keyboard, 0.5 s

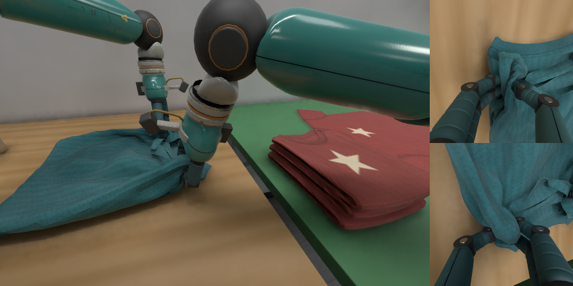R -57 205 235, -31 92 23, -19 -29 94, 0, tips 0 -5 142, 12 10 146, -12 2 142. L -146 187 390, 3 99 -10, 26 -11 -96, 2, tips 0 20 144, 12 1 144, -12 1 145. Base. Head 0 30. Camera 223, 0 50 87, 100 0 0

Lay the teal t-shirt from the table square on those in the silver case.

R> a1 r22 L> r6 x2
